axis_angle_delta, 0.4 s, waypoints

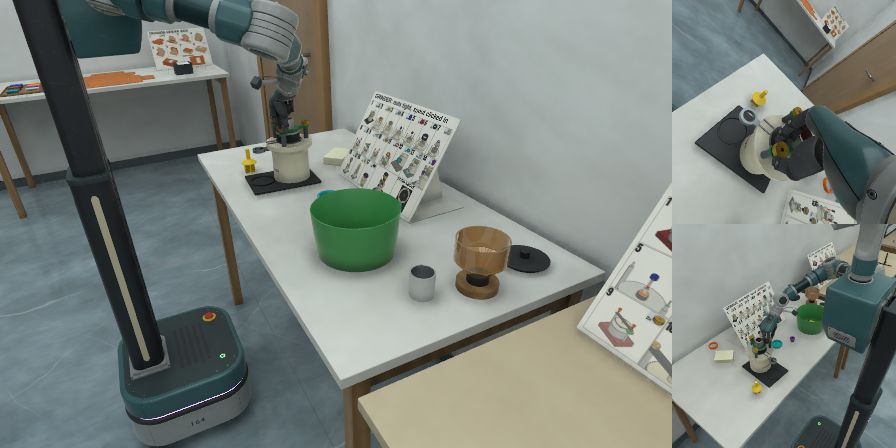R 450 9 939, 7 2 -100, -7 100 2, 17, tips 14 28 125, 24 60 125, 6 60 125, -10 43 56, -22 42 51. Base. Camera 29 -1288 1333, 36 80 -48, 90 -43 -4

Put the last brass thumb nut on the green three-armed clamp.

position: 0.1 -0.3 0.2; rotation: 0.69 0.71 0.12 6.2; gripper: 0.3; thumb: 0.0 0.6 -0.1; index: -0.1 -0.2 -0.1; middle: 0.0 -0.3 -0.1; ring: 0.0 0.0 0.0; little: 0.0 0.0 0.0
base: 0.0 0.0 0.0
